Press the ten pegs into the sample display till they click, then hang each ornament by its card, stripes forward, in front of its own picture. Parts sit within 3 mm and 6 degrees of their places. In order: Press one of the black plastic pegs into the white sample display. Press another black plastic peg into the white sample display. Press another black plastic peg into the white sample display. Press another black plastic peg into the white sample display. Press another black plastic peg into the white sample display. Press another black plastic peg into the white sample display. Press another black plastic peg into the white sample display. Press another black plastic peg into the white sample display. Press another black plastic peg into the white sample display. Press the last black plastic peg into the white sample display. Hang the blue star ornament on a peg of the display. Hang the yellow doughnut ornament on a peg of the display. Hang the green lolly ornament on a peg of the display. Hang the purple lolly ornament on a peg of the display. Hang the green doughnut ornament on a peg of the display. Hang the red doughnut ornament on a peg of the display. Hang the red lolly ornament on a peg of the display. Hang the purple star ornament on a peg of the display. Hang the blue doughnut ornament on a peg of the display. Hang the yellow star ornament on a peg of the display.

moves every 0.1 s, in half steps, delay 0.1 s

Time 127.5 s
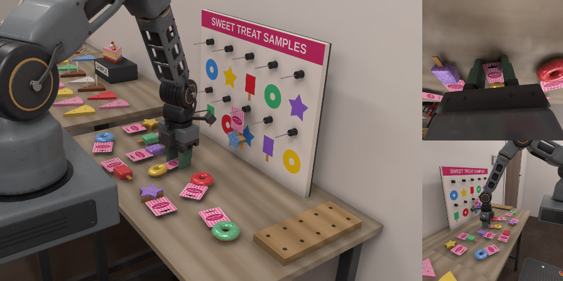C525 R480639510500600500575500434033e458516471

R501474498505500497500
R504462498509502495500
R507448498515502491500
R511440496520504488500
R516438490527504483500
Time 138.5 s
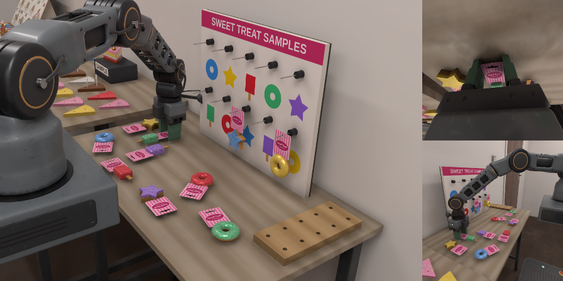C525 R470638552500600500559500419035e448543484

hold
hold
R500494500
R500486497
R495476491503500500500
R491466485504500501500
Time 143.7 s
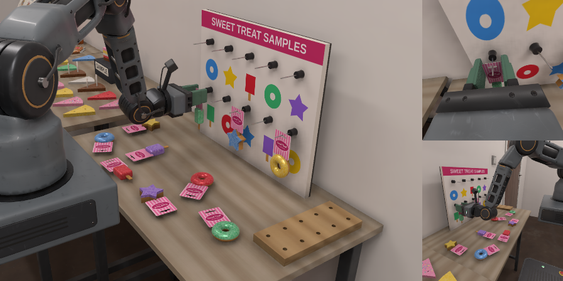C525 R494602547582499557557500418033e443527482

hold
R500500500
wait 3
R500502500502500501529
hold
R500502500500500500500
R500500500
hold
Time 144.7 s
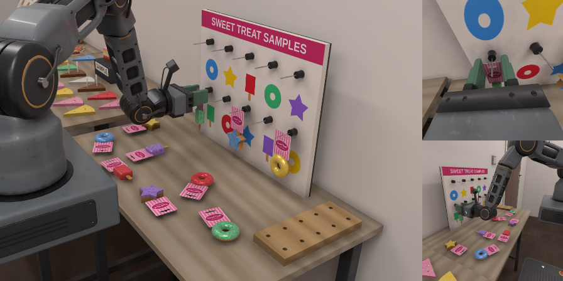C525 R494603547582499557557501418039e443527482

hold
hold
hold
R498500499
R492500494
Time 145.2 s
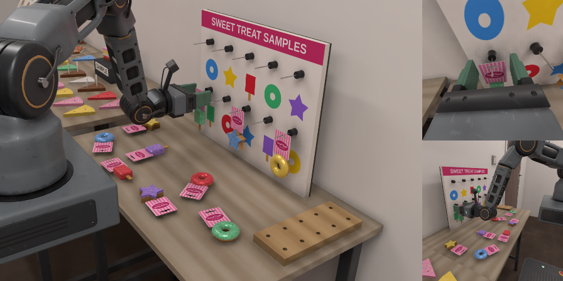C525 R494603547582499557557500418062e443527482

R482498488
R471500481496498499500
R467500478490496497504
R467502478483494496500
R468502479475490495500
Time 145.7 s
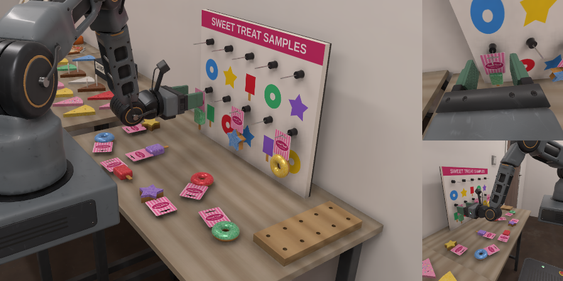C525 R487603542581502559559494420066e439523482

R474502484469488493500
R480502489466486490500
R485502490466484490500
R485504490465482492500
R484502492467482493500
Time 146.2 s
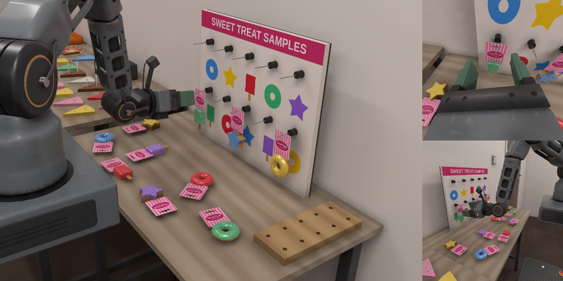C525 R481604539573516567568467434066e439516478

R482504490465482492500
R483504489466480490500
R483502489468480492500
R483502489468480492500
R483504489468478492500
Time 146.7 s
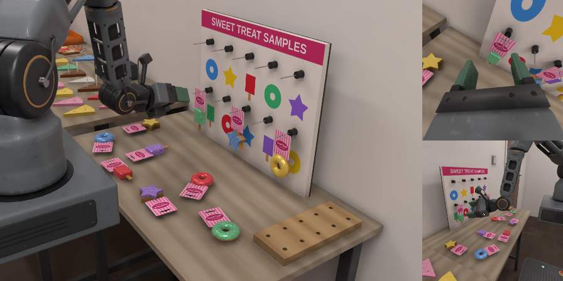C525 R476604536562532572574445461066e439508474

R483504489469478493500
R483502489469478493500
R482502488469476493500
R482502488471476494500
R482502488471474494500
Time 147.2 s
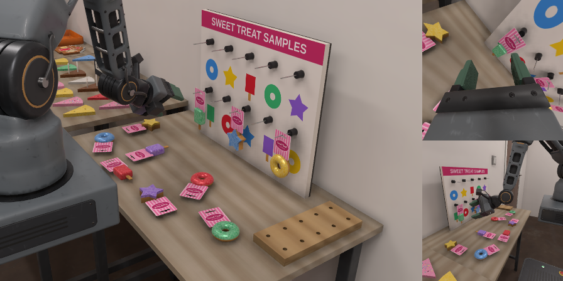C525 R471605533549549572574433494066e439501469

R482504488471474494500
R482504488471474494500
R480504486471474494500
R481502485473474496500
R481502485473472496500
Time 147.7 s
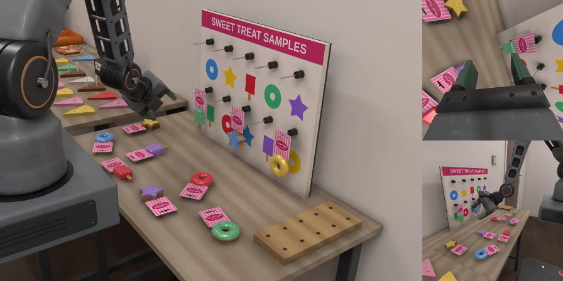C525 R466606529535565567568433530066e439496464

R483504486473472496500
R483504486473472496500
R481504485473472496500
R481504485473472496500
R481504485474470494500
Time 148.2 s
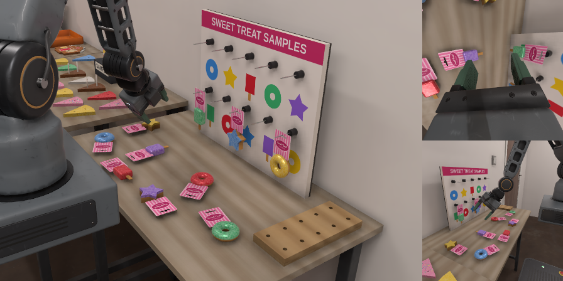C525 R461607525522580556553442562066e439492460

R481504485475470495500
R483506483477470494500
R483506483477470494500
R481506485477470494500
R484508484479468493500
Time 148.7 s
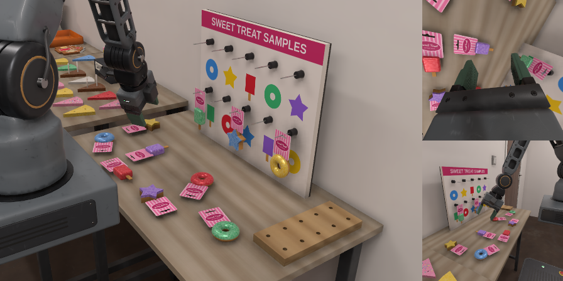C525 R457609521513590542528456585066e438491459

R486510486481468495500
R486510486480468496500
R485510487481468498500
R486512489481468498500
R487514487483468496500
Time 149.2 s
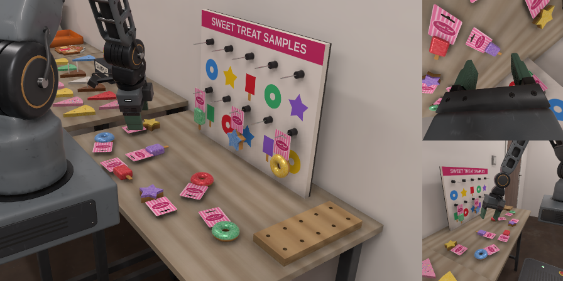C525 R453611518506596528499472596066e438492460

R489516488484466497500
R490516490483466499500
R492516491483466499500
R494518492484466500500
R495518493486466499500
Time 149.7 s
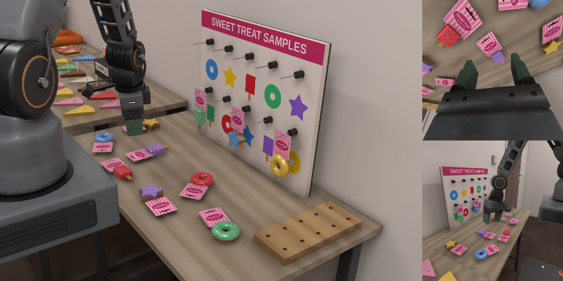C525 R450616515501599514468487594066e438495464

R497518495486468499500
R497516495486468499500
R498516496487470500500
R500514497488474498500
R500510497493482499500
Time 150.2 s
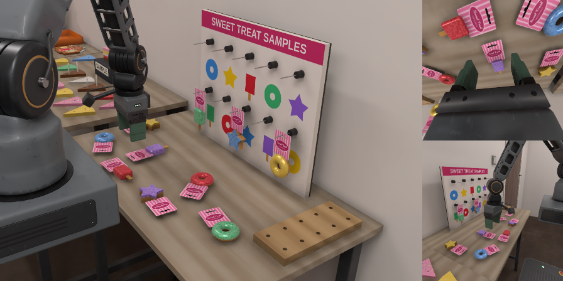C525 R450620514500600502443498582066e438500468

R500506497496488499500
hold
hold
hold
R500512503
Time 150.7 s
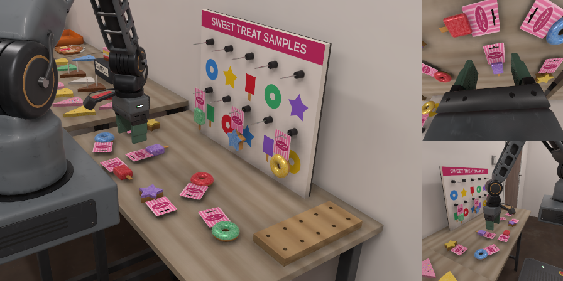C525 R450621513500600500439500579066e438500469

R500528503
R500550503
R502564504
R502560504
R499550502
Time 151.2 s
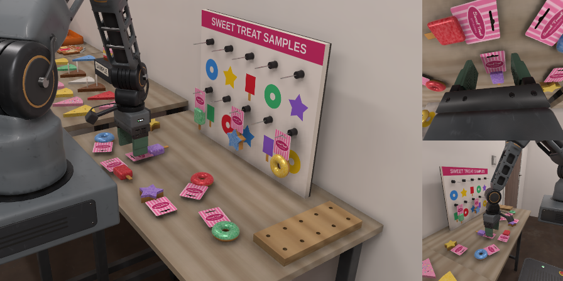C525 R450634514500600500439500579066e440510475

R500532500
R500516500
R500506500
hold
hold
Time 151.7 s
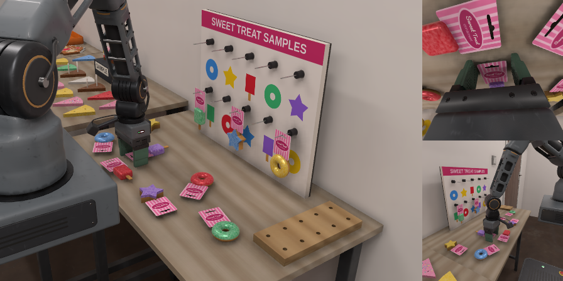C525 R450639515500600500439500579066e440513477

R500498500500500500463
hold
hold
hold
hold
hold
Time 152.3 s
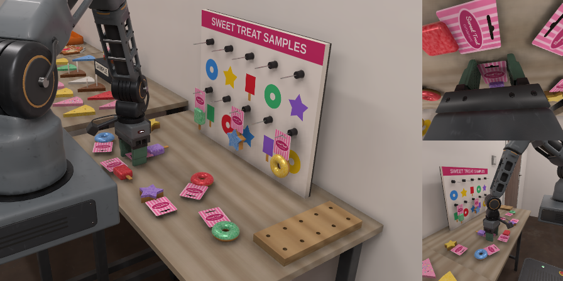C525 R450639515500600500439500579049e440513477

hold
hold
hold
hold
R500494500
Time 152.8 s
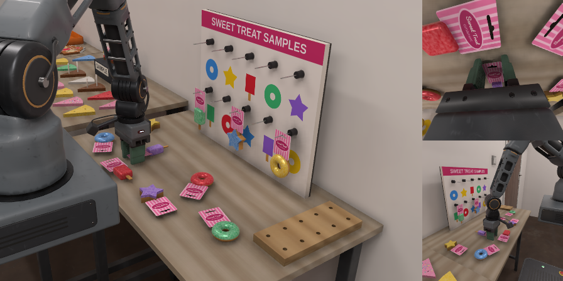C525 R450639515500600500439500579033e440513477

R500488500
R503478500502506501500
R504472498504512501500
R505468497507520498500
R508468496510526498500
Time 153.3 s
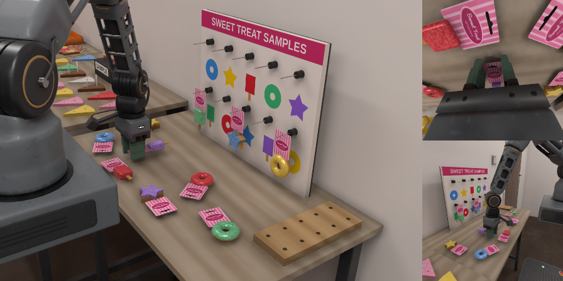C525 R450634514500600502444498583033e440508474

R513468497513532497500
R515470494514534499500
R518474491516534500500
R522478489516536500500
R526480488516536500500
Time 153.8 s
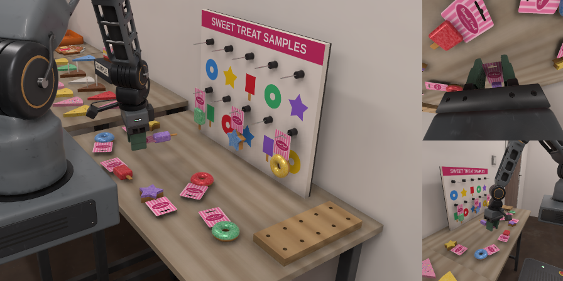C525 R454626513504599514471487595033e441501468

R527480489516534500500
R527482489518534500500
R529484487518536500500
R530484486518534500500
R530484486520534501500
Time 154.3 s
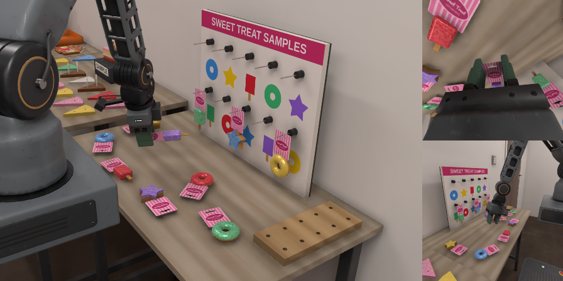C525 R461621510510596528502472596033e444496462

R531486487520534501500
R531488487522532502500
R533488486523532501500
R531486484523532501500
R531488487522532502500
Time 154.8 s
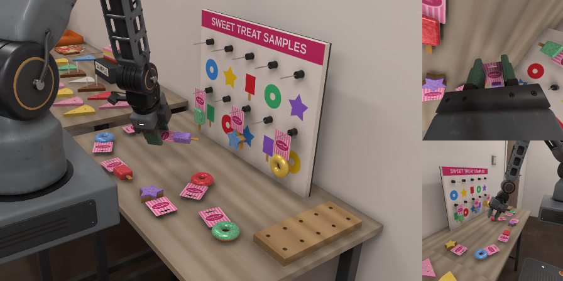C525 R469617506520589542531454583033e447493458

R531488487523532503500
R533488486524530502500
R533488486526530500500
R533490486526530500500
R533492486524530502500
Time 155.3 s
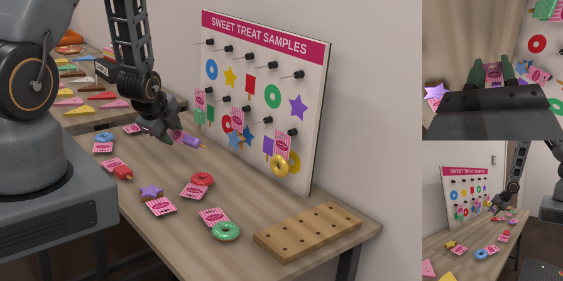C525 R478614502532578553552439559033e451493456

R534490487526530503500
R531490487526528503500
R533490486527528502500
R534490487529528503500
R534490487527528504500
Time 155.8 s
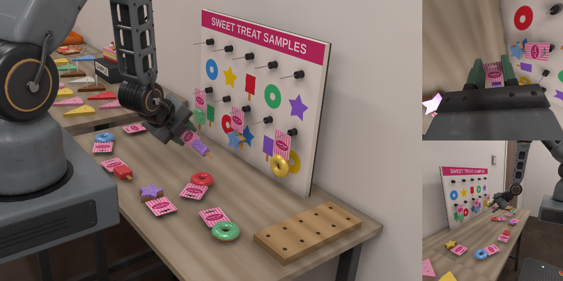C525 R487611498545565560566430527033e456496456

R531490487527526504500
R531490487529526503500
R534490487530526504500
R534490487532524505500
R533492488532524505500
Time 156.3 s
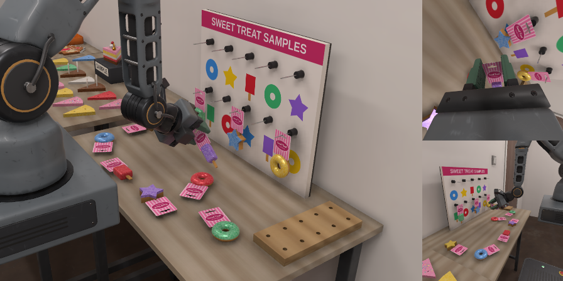C525 R496609495558551564571430491033e462500456

R532492490532524505500
R535492490532522505500
R535490490532520505500
R535492490532520505500
R533492491535520505500
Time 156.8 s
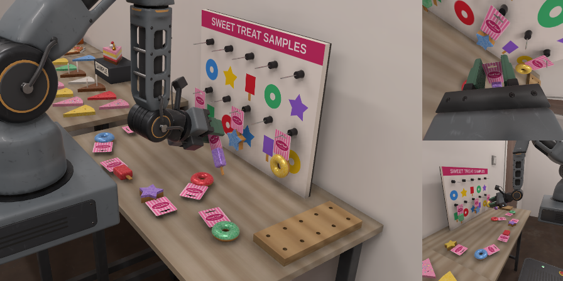C525 R504606492568535564569442458033e467505456

R533492491535518505500
R532492493533516507500
R532492496535514508500
R534492497536514506500
R533494498536512506500
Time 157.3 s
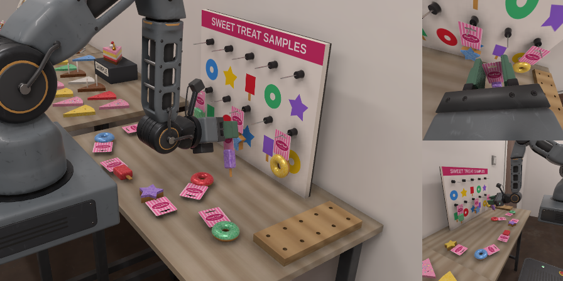C525 R513604490577519561564464432033e473511456

R532494503536510506500
R530494504536510506500
R527496504535508505500
R523496506529506503500
R518496507520504504500
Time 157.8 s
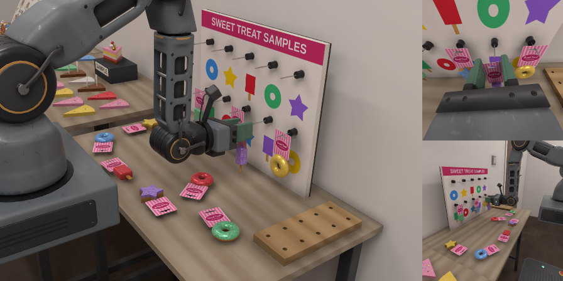C525 R521603490581504558558492419033e476517457

R509498505513502503500
R504500501
hold
hold
hold
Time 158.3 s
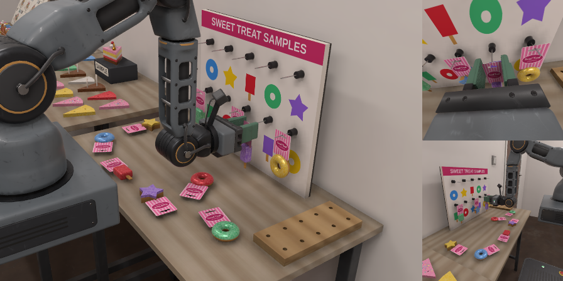C525 R523603491582500557557500418033e477518458

R503498503501500498500
R505498504503500497500
R505498504
R505500504
R508500506
R509500508
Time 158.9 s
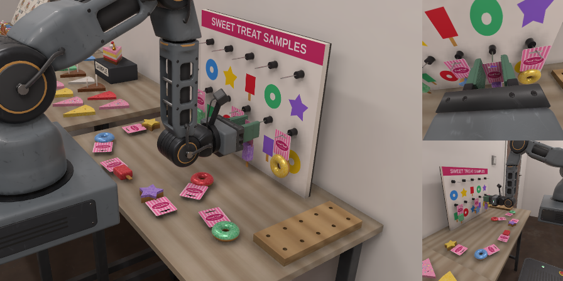C525 R525602492582498557557500418033e477519458

R514500509
R515500510
R517500511
R515500510
R512500507
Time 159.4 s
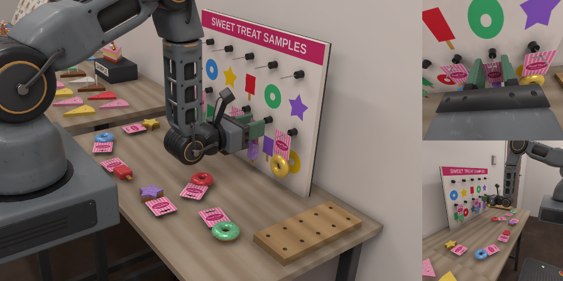C525 R528602495582498557557500418033e478519457

R508500506
R505500504
hold
hold
hold
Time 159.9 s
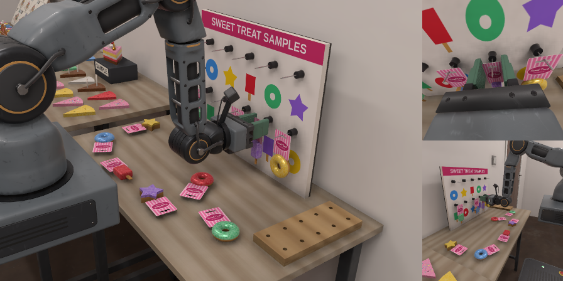C525 R530602496582498557557500418033e478520457

hold
R500502500500500500529
hold
hold
hold
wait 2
